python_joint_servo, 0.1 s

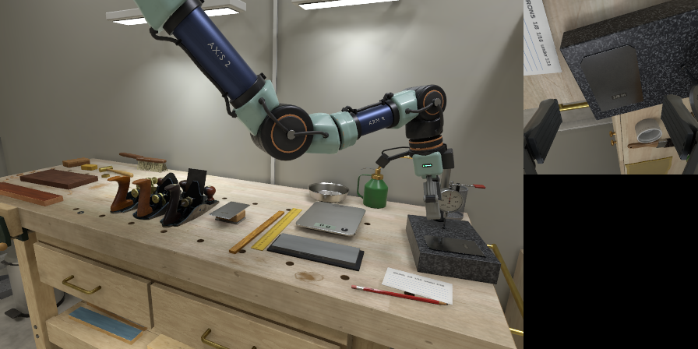R joints 47 34 72 -5 -91 45, 382 -447 141, 10 -24 -96, 99 -5 12, 88. Torso joints 531. Base. Camera -386 -395 391, 87 43 -26, 44 -90 1
arm.servo_j([0.829, 0.590, 1.255, -0.089, -1.593, 0.789])
arm.gripper.move(0.088)
torso.move(0.531)
base.move(0.000, 0.000, 0.000)

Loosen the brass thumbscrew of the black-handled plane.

arm.servo_j([0.825, 0.573, 1.341, -0.019, -1.691, 0.944])
